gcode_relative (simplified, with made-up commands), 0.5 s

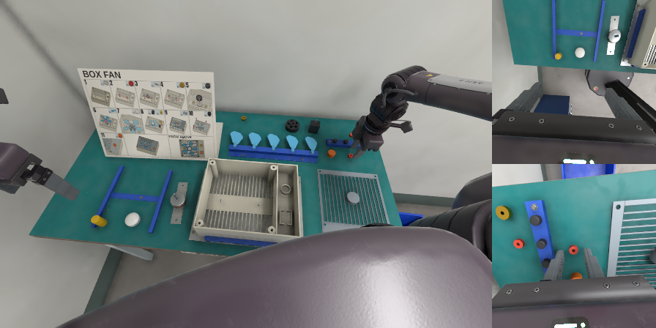R 415 -538 39, 0 0 -100, -91 41 0, 34. L 400 285 299, 0 0 -100, -42 -91 0, 110. Base. Camera 121 -24 652, 51 -17 -85, -32 -95 0

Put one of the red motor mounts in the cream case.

T1 G91 G1 X0.8 Y1.5 Z-2.0
